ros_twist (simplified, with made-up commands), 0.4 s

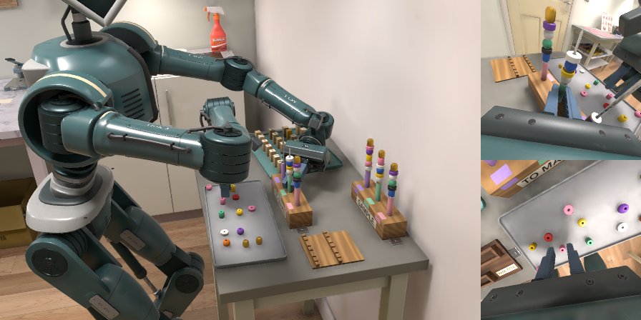R 313 -13 847, 0 0 -100, -4 -100 0, 23. L 472 -27 866, -44 -83 -34, -88 47 0, 11. Base. Camera 423 -1051 1478, -6 88 -47, 100 4 -6

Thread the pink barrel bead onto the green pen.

right_twist: {linear: {x: -0.023, y: -0.001, z: -0.011}, angular: {x: 0.00, y: 0.00, z: 0.00}}
right_gripper: {position: 0.023}
left_twist: {linear: {x: 0.000, y: 0.000, z: 0.000}, angular: {x: 0.00, y: 0.00, z: 0.00}}
left_gripper: {position: 0.000}
cmd_vel: {linear: {x: 0.000, y: 0.000}, angular: {z: 0.000}}
